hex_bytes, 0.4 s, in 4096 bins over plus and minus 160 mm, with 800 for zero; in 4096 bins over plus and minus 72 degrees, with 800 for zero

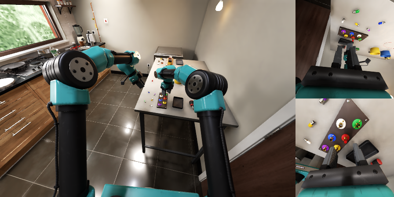R 154 529 684, 0 100 0, 81 0 59, 45. L -44 421 632, 55 84 -5, 8 1 100, 17. Camera 615, 0 66 75, 100 0 0

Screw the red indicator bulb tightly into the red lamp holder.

76D779512800800800860800800800800800800D06
